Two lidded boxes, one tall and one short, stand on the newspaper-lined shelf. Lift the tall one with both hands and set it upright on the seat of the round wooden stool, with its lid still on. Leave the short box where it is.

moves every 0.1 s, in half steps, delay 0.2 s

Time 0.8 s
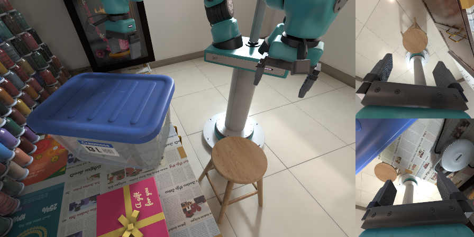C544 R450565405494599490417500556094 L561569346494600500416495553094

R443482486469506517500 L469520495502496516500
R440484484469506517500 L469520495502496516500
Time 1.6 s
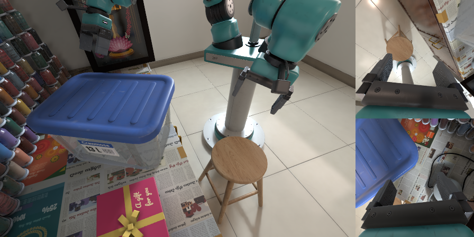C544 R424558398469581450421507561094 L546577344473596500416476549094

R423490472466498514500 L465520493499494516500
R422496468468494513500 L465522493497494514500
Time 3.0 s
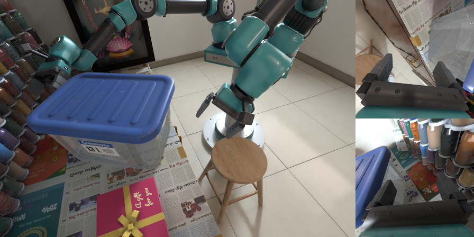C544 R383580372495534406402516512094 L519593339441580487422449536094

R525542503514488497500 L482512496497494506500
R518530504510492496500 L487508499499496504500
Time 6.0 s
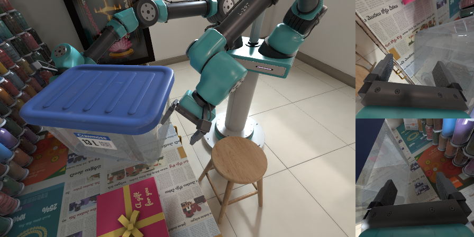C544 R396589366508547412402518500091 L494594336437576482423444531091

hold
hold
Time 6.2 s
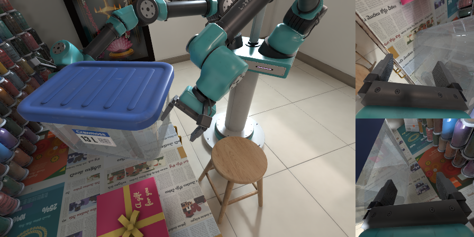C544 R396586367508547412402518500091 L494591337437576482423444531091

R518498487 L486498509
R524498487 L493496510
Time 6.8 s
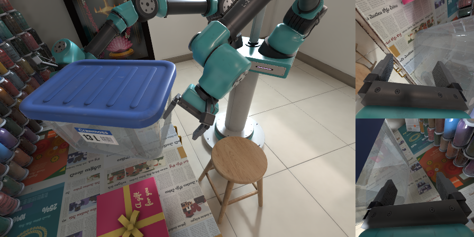C544 R398586367508547412402518500091 L497591337437576482423444531091

R599490499 L564490515
R615488500 L579488516
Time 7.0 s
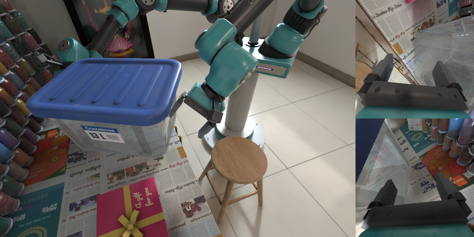C544 R403585368508547412402518501091 L502590338437576482423444531091

R623488500500500497500 L586488515500504500500
R626488500500502497500 L588488513500506500500
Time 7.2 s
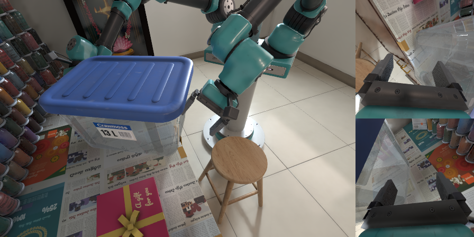C544 R412584369508547412402518501091 L511589339437576482423444531091

R626492500 L589492512
R627492502501502499500 L589492512499504499500
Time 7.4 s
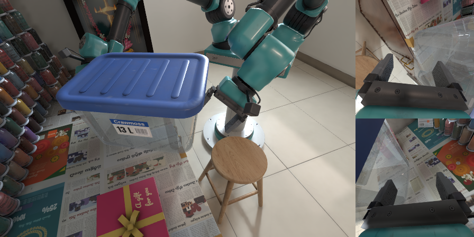C544 R424583371507546412402519502091 L522588340437576482424444532091

R626494503 L589494512499506499500
R627496504501502499500 L589496512
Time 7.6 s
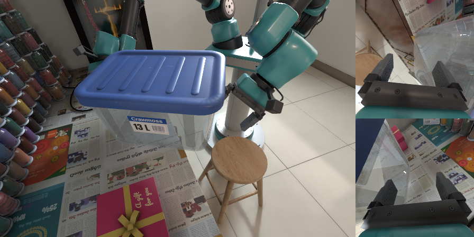C544 R435582372507547412402519503091 L533587340437576483424444533091

R626498506501504499500 L586500512499506499500
R623500509 L585502513497506500500
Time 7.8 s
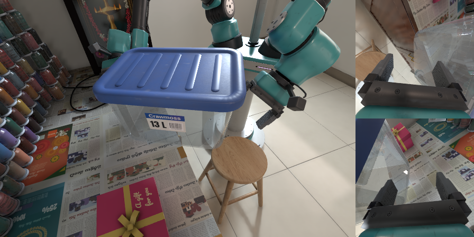C544 R447582374506547412402519504091 L544586341437576484424444534091

R623504509501502499500 L585506516499506501500
R623508511501504499500 L585510516500506500500
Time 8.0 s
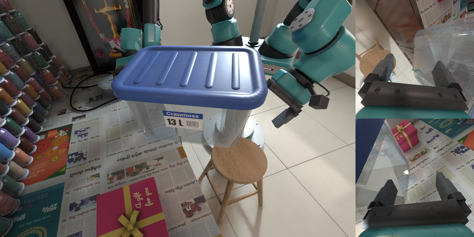C544 R458582375504546412402519505091 L555586341437576485425444535091

R620510514501504499500 L584514518499508499500
R618518517501504499500 L581520520499508499500
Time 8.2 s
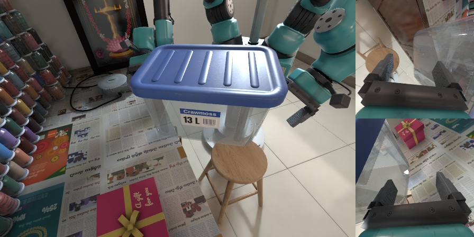C544 R470583377503546411402519506091 L566587342436575486426443536091

R616524519503504500500 L578528523499506499500
R612532523503506500500 L572534526497506500500
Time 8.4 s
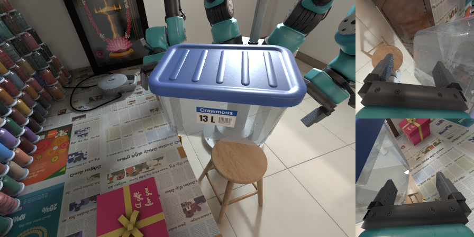C544 R481584380502546411402519508091 L577589343436576487426444537091

R608540527501506499500 L568542528499508501500
R598552529501504499500 L558554532500508500500
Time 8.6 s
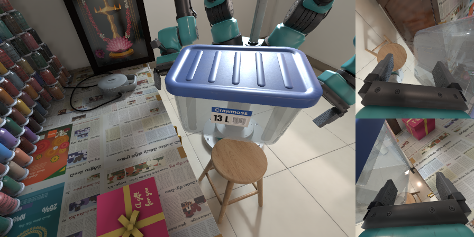C544 R492587383500546411402519510090 L587592344436576488427444538091

R591562530501504499500 L553564535499508499500
R580572530503504500500 L543576536497508500500
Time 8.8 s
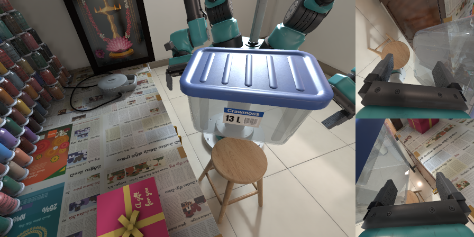C544 R502592387498546411403519512091 L596596346435575489428444540091

R570578529503504500500 L531582536
R558588529 L520590537499506501500
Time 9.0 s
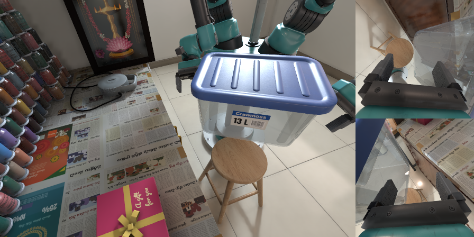C544 R510599392497546411403519514090 L603604349435576490428444541090

R550594526501502499500 L512594537
R540600522 L505600535500506500500
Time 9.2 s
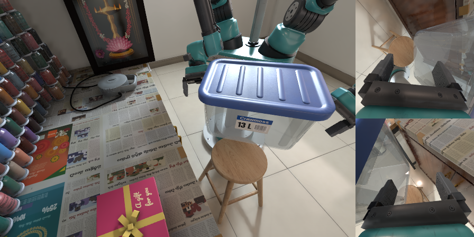C544 R515608396495546411403519515090 L608613352435576491429444542090

R533600518501502499500 L500602534
R527602515 L495606531497504500500
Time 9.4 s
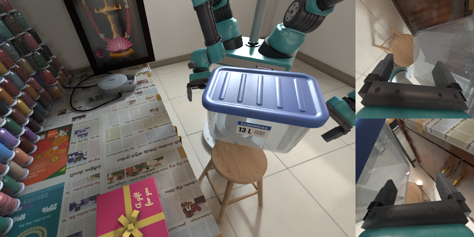C544 R519619400494546411403519516090 L611623354435576492429444543090

R524604512 L490606530
R518606510 L486606528
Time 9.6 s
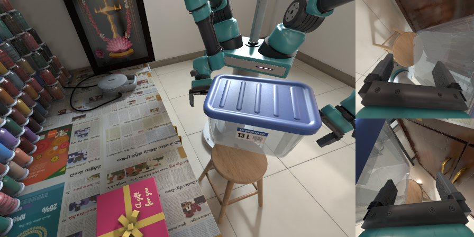C544 R521630403494546412403519517090 L612635357435576493430444543090

R517606505 L486606526
R514606503 L485608524
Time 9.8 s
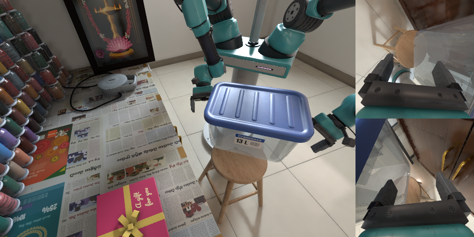C544 R521639405493546411403519517090 L613643358435576492429444544090

R513604501 L483606523
R513600498 L483600520
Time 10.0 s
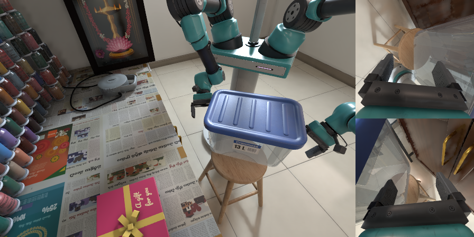C544 R522650406493546412403518517090 L613655360435576492429444544090

R513590496 L483590517
R513572493 L483574514
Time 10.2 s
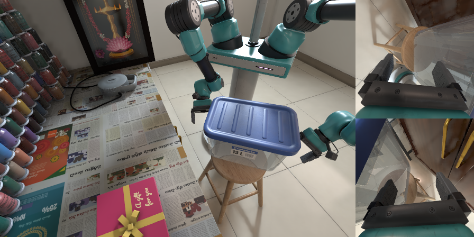C544 R522664408493546412403518517090 L613669361435576493429444544090

R514558491 L482560513
R514540491 L483542511
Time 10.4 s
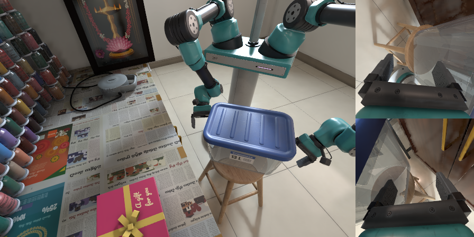C544 R521673408493546412403518517090 L613678362435576493429444544090

R514524491 L483526511
R513510490
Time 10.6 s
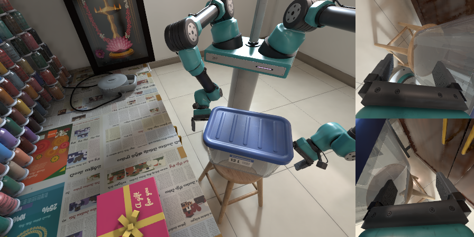C544 R521679408493546412403518517090 L613684362435576493429444544090

L482504513
R513500490
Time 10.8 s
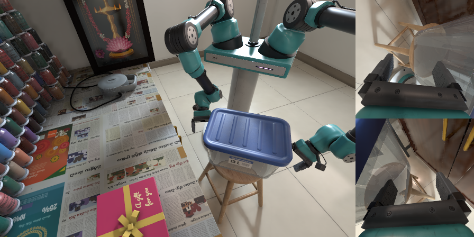C544 R522681408493546412403518517090 L613686362435576493429444544090

R513500490
hold
R513504490 L482504510
